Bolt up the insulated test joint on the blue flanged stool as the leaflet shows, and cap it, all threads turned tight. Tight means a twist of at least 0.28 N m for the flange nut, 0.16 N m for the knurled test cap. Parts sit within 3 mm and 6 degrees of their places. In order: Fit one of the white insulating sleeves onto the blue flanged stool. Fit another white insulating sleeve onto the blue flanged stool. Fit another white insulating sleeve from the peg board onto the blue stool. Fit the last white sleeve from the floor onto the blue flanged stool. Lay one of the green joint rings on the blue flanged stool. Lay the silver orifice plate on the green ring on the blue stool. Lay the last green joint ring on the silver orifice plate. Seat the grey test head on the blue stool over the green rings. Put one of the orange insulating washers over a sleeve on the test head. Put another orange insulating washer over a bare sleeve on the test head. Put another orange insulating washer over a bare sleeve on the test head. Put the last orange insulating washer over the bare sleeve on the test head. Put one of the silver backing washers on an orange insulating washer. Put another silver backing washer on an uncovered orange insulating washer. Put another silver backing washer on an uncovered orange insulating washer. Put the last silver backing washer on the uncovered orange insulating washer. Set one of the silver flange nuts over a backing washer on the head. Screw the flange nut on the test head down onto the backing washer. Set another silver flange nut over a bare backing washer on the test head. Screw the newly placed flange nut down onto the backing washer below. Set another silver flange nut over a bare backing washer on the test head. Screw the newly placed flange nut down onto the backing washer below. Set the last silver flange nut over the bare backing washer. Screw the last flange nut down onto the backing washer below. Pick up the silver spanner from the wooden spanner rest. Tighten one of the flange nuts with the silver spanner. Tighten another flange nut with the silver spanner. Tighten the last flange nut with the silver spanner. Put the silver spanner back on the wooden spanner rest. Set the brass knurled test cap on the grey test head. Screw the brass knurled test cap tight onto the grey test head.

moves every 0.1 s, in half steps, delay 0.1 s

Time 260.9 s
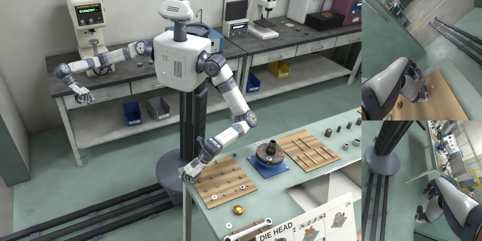C537 R356734595495597475598500481022t516521607i517572608m507544574r490540566l478539560e374703675 L508775487500600500592500540020t516478606i517429608m506457574r490460566l479461560e585736554

Li501505500
Li500505500
Lt500498500i500505500
Lt500498500i500505500
Lt500497500i501505500
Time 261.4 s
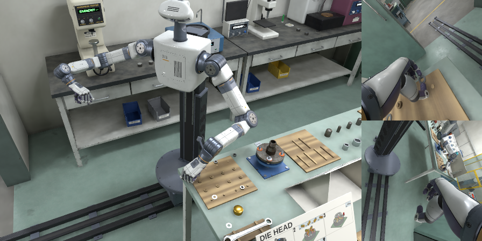C537 R356734595495597475598500481022t516521607i517572608m507544574r490540566l478539560e374703675 L508775487500600500592500540011t517473606i518437608m506457574r490460566l479461560e585736554

Lt500499500i500502499
Lt500497498i501504497m500500498r500499498l500500498
Lt500497498m500500497r500500497
Lm500500497r500500497l501500497
Li501505498m500500497r500500497
Lt500497498i501506497m500500497r500500497l501499498
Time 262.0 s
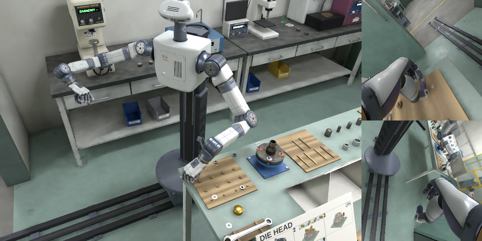C537 R357734595495597475598500481022t516521607i517572608m507544574r490540566l478539560e374703675 L508775487500600500592500540010t518472606i518437608m506457571r490460563l479461557e585736554

Lt500496498i501507497m500500497r500500497l500500498
Lm500500497r500500497l500500498
L500498500m500500497l500500498
L500482500m500500497r500499498l500499498
L503462499
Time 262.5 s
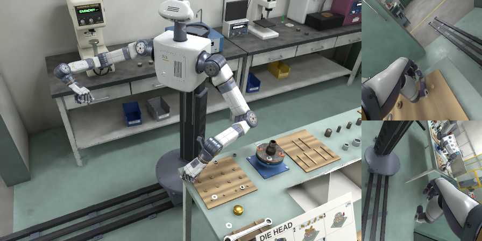C537 R356734595495597475598500480022t516521607i517572608m507544574r490540566l478539560e374703675 L508774487500600500592500540010t518472607i518437608m506457565r490460559l479460553e585736554

L521438493500498500500m500499498r500499498l500499498
L545428489500496500500
L572426484500494500500
L586432482500494500500m500499499r499499499l500499499e550460506
L595434477500494500500e547460509
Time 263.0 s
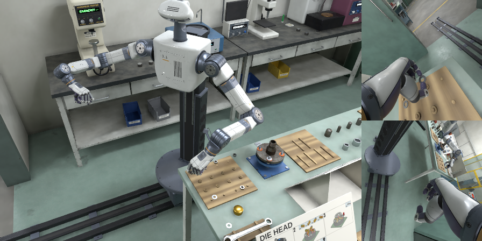C537 R356734595495597475598500481022t516521607i517572608m507544574r490540566l478539560e374703675 L520758484500600499590501543010t518472607i518437608m506455563r490459557l478459551e594728553

L597434478500494500500e544462510
L597434478500494500500
L596436480501494498500
L597444482501494498500
L601452489501494498500
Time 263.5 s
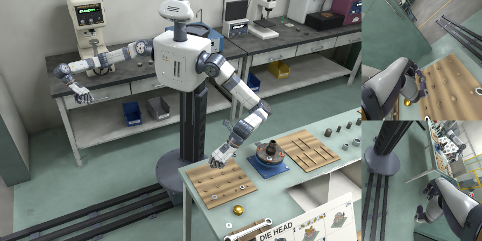C537 R356734595495597475598500480022t516521607i517572608m507544574r490540566l478539560e374703676 L543742479500600499588501547011t518472607i518437608m506455563r490458556l478458551e604719555

L606466500502494501500
L609480508500494500500
L613492514500492500500
L616498518501492498500
L618502521501494498500
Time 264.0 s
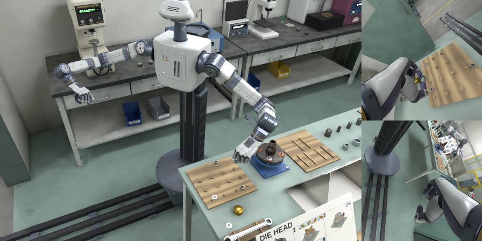C537 R356734595495597475598500480022t516521607i517572608m507544574r490540566l478539560e374703676 L570737480499600499585501552011t518472607i518437608m506455563r490458556l478458551e608719564

L616504522501494498500
L611506527501494498500
L609510532501494498500
L603520545501494498500
L596526555501492498500
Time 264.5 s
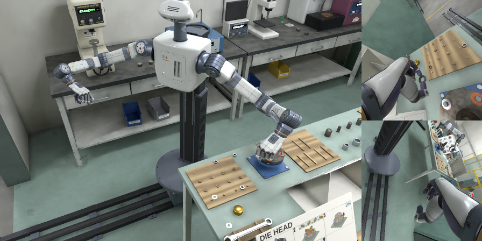C537 R356734595495597475598500480022t516521607i517572608m507544574r490540566l478539560e374703676 L598739487499600499582501557011t518472607i518437608m506455563r490458556l478458551e610720573

L593534565503492499500
L588534567500494500500
L580534565500494500500
L572530559
L553522543501496498500
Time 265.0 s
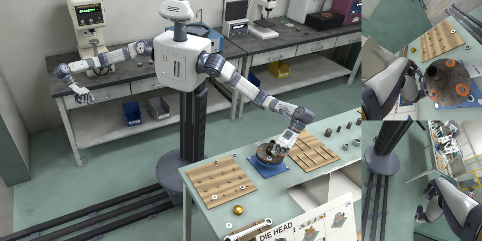C537 R357734595495597475598500480022t516521607i517572608m507544574r490540566l478539560e374703675 L619747503499600499579501561011t518472607i518437608m506455563r490458556l478458551e610722586

L534514527
L516508512
hold
hold
hold
hold
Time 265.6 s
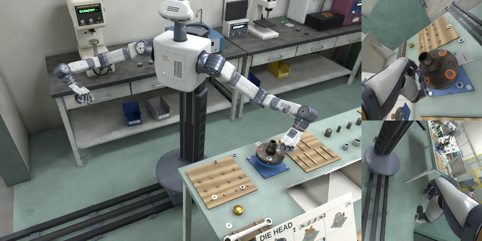C537 R356734595495597475598500481022t516521607i517572608m507544574r490540566l478539560e374703675 L623749506500600499579501562011t518472607i518437608m506455563r490458556l478458551e610722588

Lt499496497r500499500
hold
hold
L499502497
L499504497
L499508497
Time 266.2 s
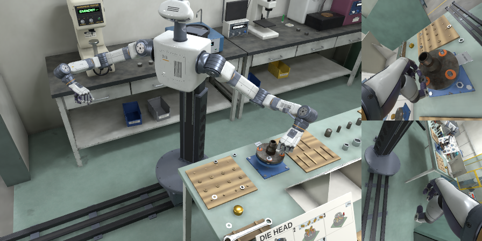C537 R356734595495597475598500481022t516521607i517572608m507544574r490540566l478539560e374703675 L623749506500600499579501562010t518471607i518437608m506455563r490457556l478458551e610722588

L501510498
L501512498
L500514500
L500516500
L500518500
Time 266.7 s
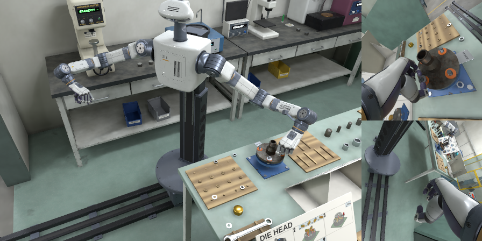C537 R357734595495597475598500481022t516521607i517572608m507544574r490540566l478539560e374703675 L623752506500600499579501562010t518471607i518437608m506455563r490457556l478458551e609723588

L500512500
hold
hold
L500500500t499497498i501505498
Lt500499499i501502499
Lt500501500i500499500
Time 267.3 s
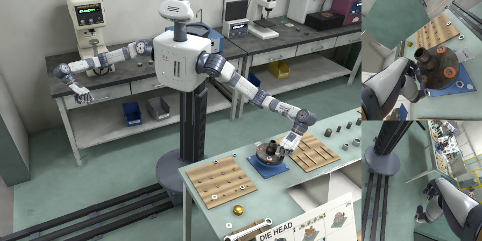C537 R356734595495597475598500481022t516521607i517572608m507544574r490540566l478539560e374703675 L623754506500600499579501562010t517471607i518436608m506455563r490457556l478458551e609723588

Lt500504501i499497500
Lt500506500i499494500
Lt499506500i499493500m500501505r500501502l500502504
Lt499503499m500502507r500502506l500501503
Lm500502508r500501504l501502506
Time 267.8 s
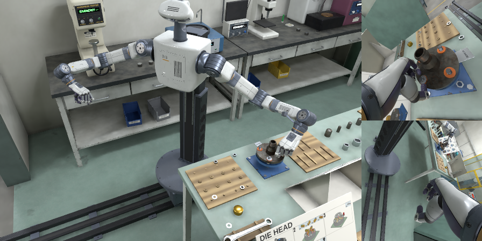C537 R356734595495597475598500481022t516521607i517572608m507544574r490540566l478539560e374703675 L623754506500600499579501562020t517478607i517430608m506456566r490458558l478460553e609723588

Lm500500506l501501504
Li500500499r500500502l500500503
L500494500m500499502l500500502
L500474500r500500502
L495454491500498500500m500500501r500500502
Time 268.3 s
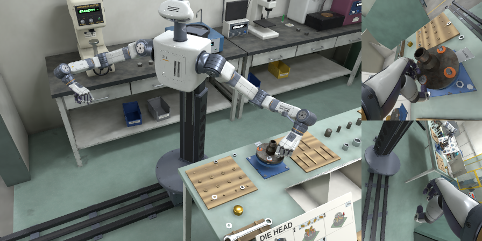C537 R356734595495597475598500481022t516521607i517572608m507544574r490540566l478539560e374703675 L623753506500600499579501562020t517478606i517429607m506456573r490459563l478461558e609723588

L478456463500488500500r500500502l501500501
L460474432502480501500r500500502
L445492411502474501500
L440498403500474500500r500501501
L438500403498472499500r500501501
